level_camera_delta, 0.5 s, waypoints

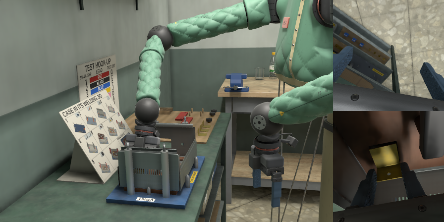R -114 512 1216, -16 93 -34, 97 8 -25, 39. L 253 481 961, 0 100 0, 18 0 -98, 110. Base. Camera 583, -1 24 97, 100 4 0

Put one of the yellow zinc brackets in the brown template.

R500508501503499496461 L500500500500500500500 B500500500
